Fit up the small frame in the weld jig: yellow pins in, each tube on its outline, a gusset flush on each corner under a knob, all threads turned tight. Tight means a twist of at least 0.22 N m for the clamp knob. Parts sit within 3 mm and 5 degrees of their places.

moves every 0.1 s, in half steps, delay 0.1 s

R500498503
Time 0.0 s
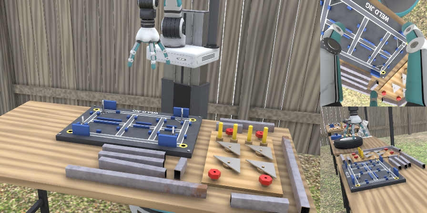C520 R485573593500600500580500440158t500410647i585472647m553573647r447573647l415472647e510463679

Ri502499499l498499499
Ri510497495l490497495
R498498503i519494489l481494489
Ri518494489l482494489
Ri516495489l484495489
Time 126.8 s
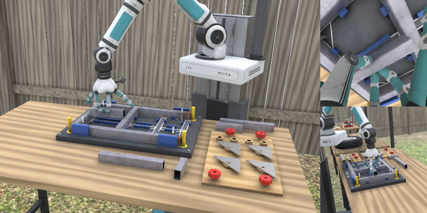C520 R439629589502600501476501403021t500482646i612464630m509517645r491517645l389464630e498487608

R504508501500500503500
R504508501
R504508501500500503500
R502508501
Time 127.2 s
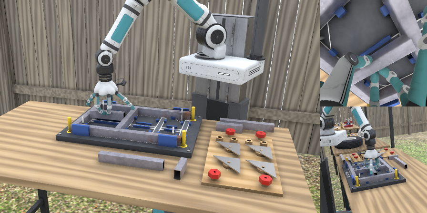C520 R439632589500600501476501403021t500482646i612464630m509517645r491517645l389464630e497488608

R502506501
R502506501
R502508501
R502508501
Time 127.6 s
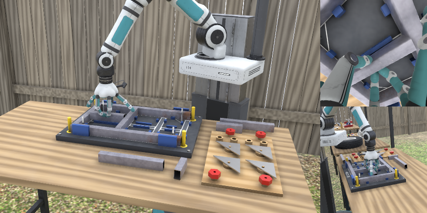C520 R439635589500600501476501403021t500482646i612464630m509517645r491517645l390464630e496490607

R502508501
R502508501
hold
hold
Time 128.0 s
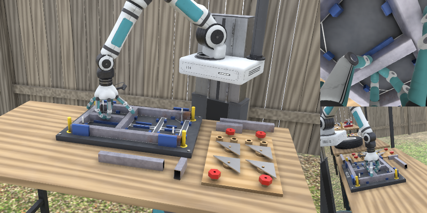C520 R439636589500600501476501403021t500482646i612464630m509517645r491517645l389464630e495491607

hold
R502502501t500519489m494486492r507486492l499500500
R502504501t500502499m499498499r501498499l499500500
Rt500499500m501500500r499500500l501500500
Rm501500500r499500500
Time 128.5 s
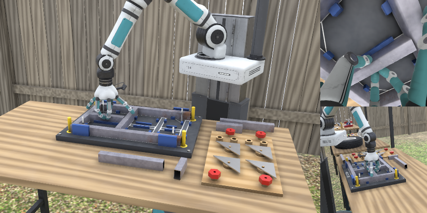C520 R439636589500600501476501403024t500481647i612464630m509518645r491518646l389464630e495491607

Rt500500499m501500500r499500500l501500500
R503500502t500500499m501500500r499500500
Rt500496500m503503500r497503500
R502494501t500490500m508507500r492506500l498499499
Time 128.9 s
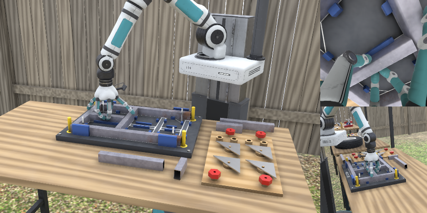C520 R439637589500600501476501403028t500479646i612464630m510520645r490520646l391464631e495491607

R502480501t500486500m511510501r490509500l499500500
R503462500t500490500i501499499m508507501r493506501l500500501
R506436492t500496500m504503501l499500500
R511420478
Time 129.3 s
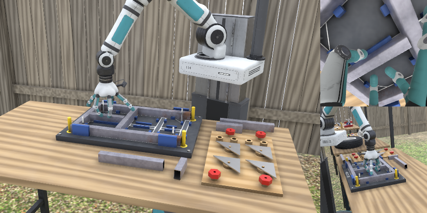C520 R439629588500600501476501403051t500466647i612463629m520528646r481527647l389464630e499486608

R526432443m500499500l498499499
R540456406
R547474386
R546482383
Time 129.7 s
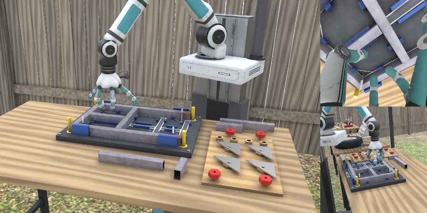C520 R447618570500600502476501403051t500466647i612463629m520527646r481527647l388463630e508481601

R548490384
R548494384l498500498
R550500386
R547504386
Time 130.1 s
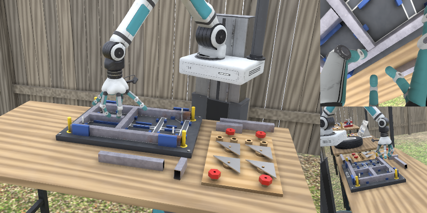C520 R457617543500600502476502403051t500466647i612463629m520527646r481527647l389464631e513483589

R547508386497500500500l497499497
R547514386
R547524389
R544534394l498499498
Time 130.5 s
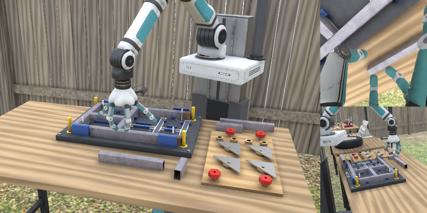C520 R468622515500600501476501403051t500466647i612463629m520527646r481527647l388464630e516491576

R535550417
R522564445
R510558475
R502542497
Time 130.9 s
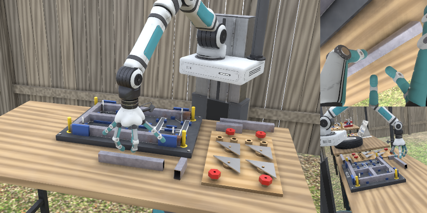C520 R473633504500600501476501403051t500466647i612463629m520527646r481527647l387463629e516502566

R499520504
hold
hold
R500498503498500499500
hold
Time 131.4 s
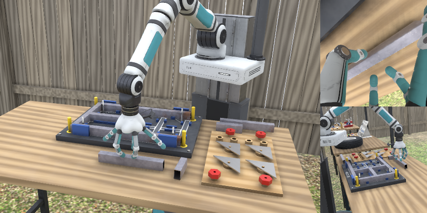C520 R473636504500600500476500403051t500466647i612463629m520527646r481527647l387463629e515504565

R498502503t500504500m498498500r502497500
R498510503t500505500m497497500r503495500
R499518504498500499500t500505500m497497500
R499520504t500505500m497496500r503495500
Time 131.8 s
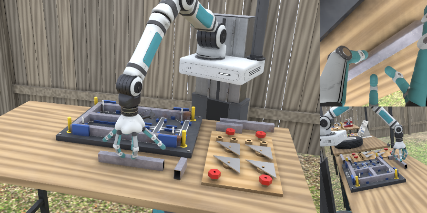C520 R472638504500600500476500403044t500470647i612463629m518525646r483524647l387463629e515505565

R499520504t500505500m498496500r503495500
R499518502t500505500m498496500r503495500
R499512502t500505500m497496500r504495500
Rt500505500m497496500r504495500
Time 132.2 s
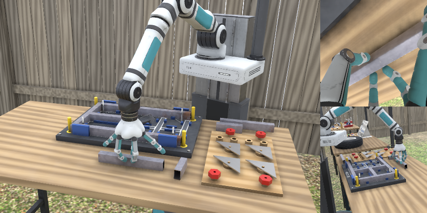C520 R472643504501600500476500403031t500477647i612463629m515520646r486518647l387463629e514508564

Rt500505500m497496500r504495499
Rt500500499m497496500r500499499
Rt500500499m497496500
Rt500513493i498501502m494492495r508488493l502501502
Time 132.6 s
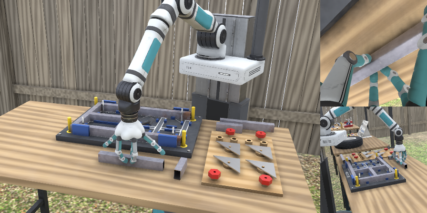C520 R472643504500600500476500403027t500478647i612463629m512517647r487518647l387463629e514508564

Rt500526485i496502504m489484488r515479486l504501504
Rt500533477i494502505m484477481r518474480l507502506
Ri494502505m487478483l507502506
Ri494502505m489478484r512474482l508503506
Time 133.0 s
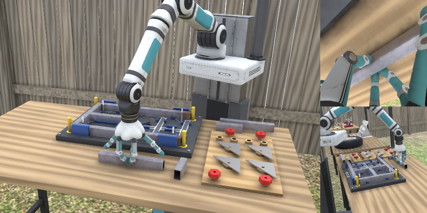C520 R472643504501600500476500403020t500481646i607465634m508516645r493516646l394465636e514508564

Ri494502505m490477484l505502504
Ri494502504m491477484r511473482
Ri494502504r510473482
R498496503i494502504
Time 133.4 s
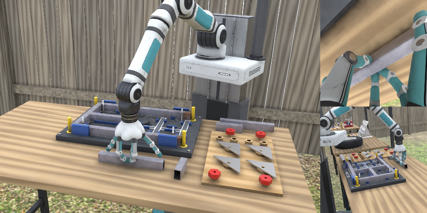C520 R472643504500600500476500403020t500481646i600467639m508516645r493516646l400468640e514508564

Ri493502504m492477484r509473482
R498494503i493502504m492476484l501500500
hold
Ri495502502m493476484r508472482
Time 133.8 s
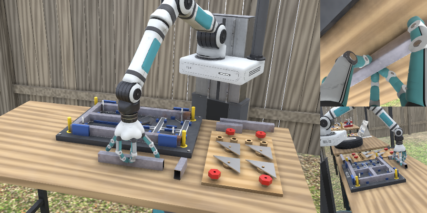C520 R472643504500600500476500403020t500481646i593470643m508516645r493516646l401468640e514508564

R500494503l504501502
R499486504m493476485l506502503
R498472503498500499500
R498454503m494476485r507472482l505502503
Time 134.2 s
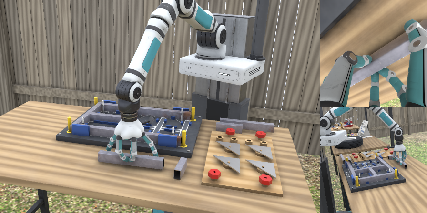C520 R472641504501600499476500403020t500481646i589471645m509516645r493516646l406469643e514506565

R498434506r506472483l505502502
R504420518500492500500
R512416535500482500500
R522430559500462500500m496476486r505472483
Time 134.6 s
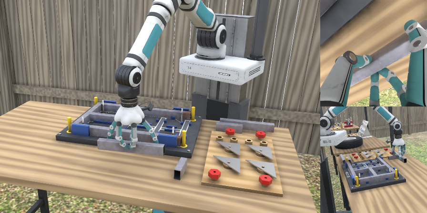C520 R473625508501600499482499402020t500481646i589471645m509515645r492515646l411471645e518495571

R528446581500444500500
R531462591500436500500
R533472595500432500500
R535482596501432498500
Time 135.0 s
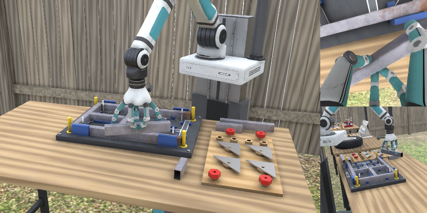C520 R480617527501600499529499404020t500481646i589471645m509515645r492515646l411471645e524481583

R534486598501432498500t500532477m497476486r504471483
R534490598502432501500
R535494599502434501500
R536498597500434500500m498476487r503471484
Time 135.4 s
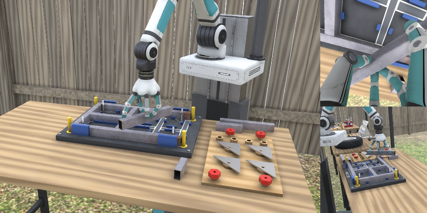C520 R488615548501600500572499431020t500481646i589471645m509515645r492515646l411471645e529472595

R534502598500434500500
R535506596502438501500
R534512590503448500500t500532476m499476486r502471483
R525522572501468498500
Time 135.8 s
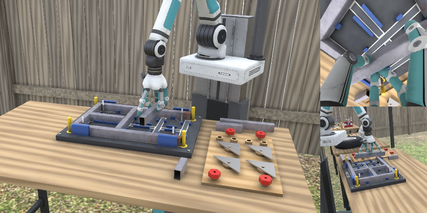C520 R496617568501600500595499470020t500481646i589471645m509515645r492515646l411471645e533467604

R515530548500486500500m500476487r501471484
R507532525
R503526507
R502514501
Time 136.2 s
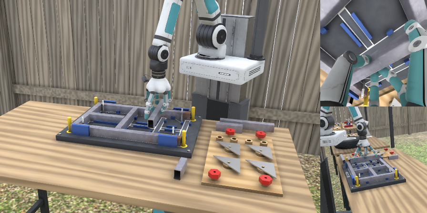C520 R498625575501600500597499476020t500480646i589471645m509515645r492515646l411471645e529469602

Rm501476488r500471484
hold
R500494503
hold
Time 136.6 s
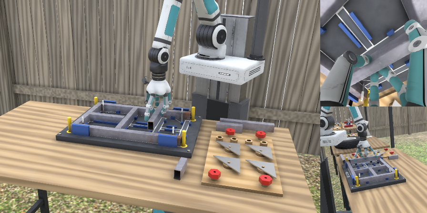C520 R498625575501600500597499476020t500480646i589471645m509515645r491515646l411471645e528469601

R502496501503500500500m502476488r499471484
R503496500504500501500
R503502500
R502506501502500501500m503476488r498471485
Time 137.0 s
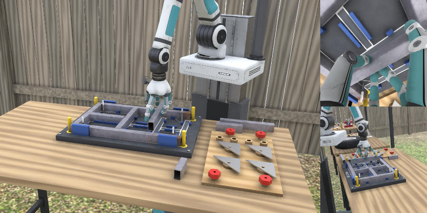C520 R498626574500600502597500476020t500480646i589471645m509515645r491515646l411471645e528470600

R499506502
R500504497
R499502494
R498502496m504476488r497470484
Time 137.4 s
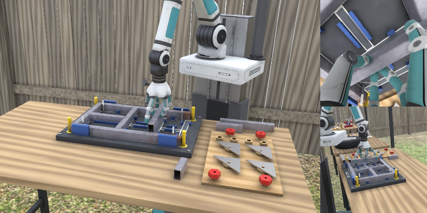C520 R498628573500600503597501476020t500480646i589471645m510515645r491515646l411471645e527471598

R500502500
R500502503497500500500
R500502503496500502500t500533475m505476488r496470485
R500506503497500500500
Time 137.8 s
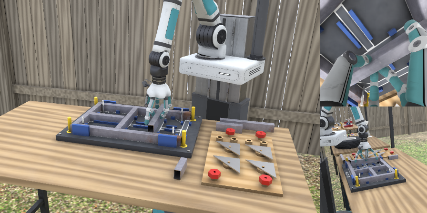C520 R498629573500600502597501476020t500480646i589471645m510515645r491515646l411471645e526472598

R500508503497500500500
R499506504497500500500
R499506504497500500500
R501508506
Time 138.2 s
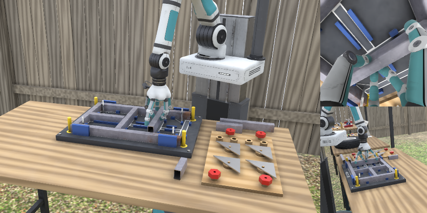C520 R498631574499600500597500476020t500480646i589471645m510514645r491514646l411471645e524473597

R502508504
R500506503
R500506503499500502500m506476489r496471485
R500508503
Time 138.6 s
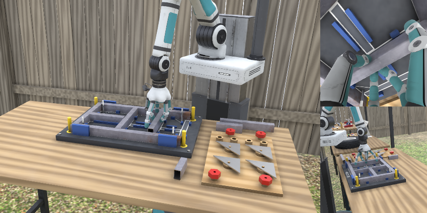C520 R498634574499600499597501476020t500480646i589471645m510514645r491514646l411471645e522474596

R500508503
R499508502
R499508502
R500506503
